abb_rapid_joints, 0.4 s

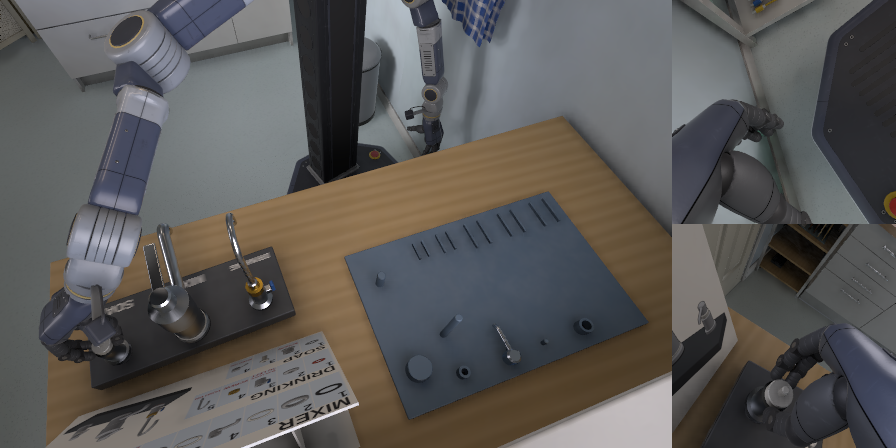R joints 79 72 -81 42 37 -64 79, 384 -779 897, 13 -3 -99, -23 -97 0, 26, tips 15 25 124, 24 65 125, 5 65 124, -10 43 56, -22 41 51. L joints -11 -19 14 38 23 -12 -24, 82 239 436, -49 0 -87, -87 0 49, 96, tips 15 12 123, 21 -106 124, 4 -106 125, -13 -107 122, -28 -104 102. Torso joints 604. Base. Camera 707 -554 1505, -41 28 -86, 57 82 0
T_ROB_R: MoveAbsJ [78.5,72.4,-80.6,42.0,36.9,-64.1,79.0], vmax, fine, tool0;
T_ROB_R: g_MoveTo 25.6;
T_ROB_R: Set_thumb [15.0,24.6,124.5];
T_ROB_R: Set_index [24.2,65.3,125.2];
T_ROB_R: Set_middle [5.4,65.1,124.2];
T_ROB_R: Set_ring [-9.9,43.1,55.6];
T_ROB_R: Set_little [-21.8,41.4,50.9];
T_ROB_L: MoveAbsJ [-11.4,-18.9,14.4,37.7,23.2,-12.4,-24.3], vmax, fine, tool0;
T_ROB_L: g_MoveTo 96.0;
T_ROB_L: Set_thumb [15.0,12.0,123.1];
T_ROB_L: Set_index [21.1,-105.7,124.2];
T_ROB_L: Set_middle [4.0,-106.2,125.3];
T_ROB_L: Set_ring [-12.6,-106.9,121.5];
T_ROB_L: Set_little [-28.2,-104.4,102.2];
Set_torso [604.3];
Set_base [0.0,0.0,0.0];

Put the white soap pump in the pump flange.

T_ROB_R: MoveAbsJ [78.6,72.4,-80.6,42.0,37.0,-64.1,79.0], vmax, fine, tool0;
T_ROB_R: g_MoveTo 37.1;
T_ROB_R: Set_thumb [15.0,20.9,124.5];
T_ROB_R: Set_index [24.2,71.8,125.3];
T_ROB_R: Set_middle [5.8,74.1,125.2];
T_ROB_R: Set_ring [-9.8,40.4,63.4];
T_ROB_R: Set_little [-21.4,39.7,57.3];
T_ROB_L: MoveAbsJ [-11.5,-18.9,14.4,37.7,23.3,-12.4,-24.4], vmax, fine, tool0;
Set_base [0.0,0.2,0.0];
